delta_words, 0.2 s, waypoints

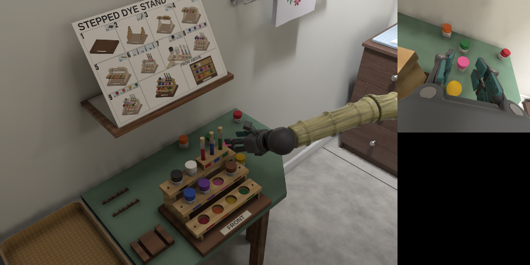R 98 877 1018, -56 53 64, 75 0 66, 47. Base. Camera 976, -3 63 77, 100 4 0

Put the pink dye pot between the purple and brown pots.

R left 10 down 15 away 18 tipaway 1 tipleft 1 open 1 B500500500
